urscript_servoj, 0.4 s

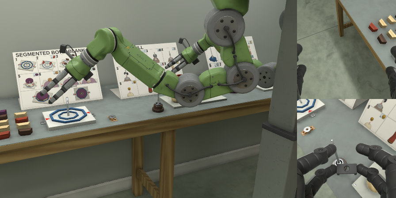R joints -12 -25 76 69 48 -89 90, 582 8 206, 58 50 -65, 66 -75 1, 28, tips 18 -22 146, 18 22 147, -18 23 147, -18 -23 147. L joints 53 -24 82 69 27 -95 120, 406 636 255, 43 61 -67, 82 -57 0, 126, tips 18 74 147, 18 -74 147, -18 -74 147, -18 74 147. Torso joints 705. Base. Camera -634 949 603, 78 -52 -34, -55 -83 2
servoj([-0.2181, -0.4391, 1.3249, 1.2036, 0.8432, -1.5510, 1.5742]) # right
rq_move(198) # right
set_thumb([0.018, -0.022, 0.146]) # right
set_index([0.018, 0.022, 0.147]) # right
set_middle([-0.018, 0.023, 0.147]) # right
set_ring([-0.018, -0.023, 0.147]) # right
servoj([0.9169, -0.4206, 1.4379, 1.2041, 0.4643, -1.6529, 2.1001]) # left
rq_move(0) # left
set_thumb([0.018, 0.074, 0.147]) # left
set_index([0.018, -0.074, 0.147]) # left
set_middle([-0.018, -0.074, 0.147]) # left
set_ring([-0.018, 0.074, 0.147]) # left
set_torso([0.705])
set_base([0.000, 0.000, 0.0000])

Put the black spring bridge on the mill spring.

servoj([-0.2444, -0.1784, 1.2852, 0.9755, 1.0312, -1.6473, 1.4389]) # right
rq_move(199) # right
set_middle([-0.018, 0.019, 0.146]) # right
set_ring([-0.018, -0.018, 0.146]) # right
servoj([0.9180, -0.4216, 1.4387, 1.2049, 0.4660, -1.6536, 2.0997]) # left
